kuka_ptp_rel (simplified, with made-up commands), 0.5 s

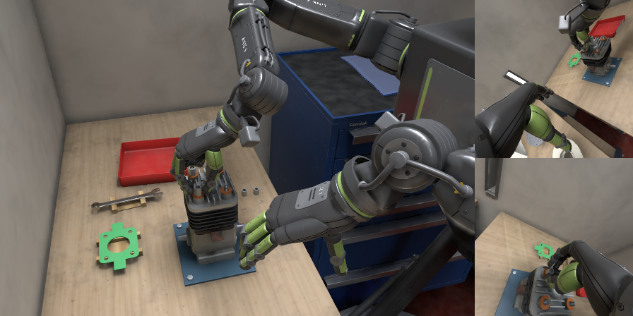R joints 110 38 -113 116 60 -83 107, 501 -167 205, 6 -2 -100, 91 -41 6, 17, tips 16 31 124, 24 62 126, 6 63 126, -10 40 66, -21 39 60. L joints 101 50 -87 118 83 -65 33, 453 111 276, 0 0 -100, -78 62 0, 96, tips 15 12 123, 21 -106 124, 4 -106 125, -13 -107 122, -28 -104 102. Torso joints 431. Base. Camera 667 438 706, -31 -76 -57, -93 38 0

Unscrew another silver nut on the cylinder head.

R: PTP_REL {A1 0.00, A2 -25.35, A3 -8.45, A4 -30.70, A5 31.35, A6 -23.30, A7 41.30}
R: GRIP(16.3)
L: PTP_REL {A1 -0.03, A2 -0.02, A3 -0.05, A4 0.15, A5 -0.17, A6 0.03, A7 0.19}
SET_torso({t1 0.9})
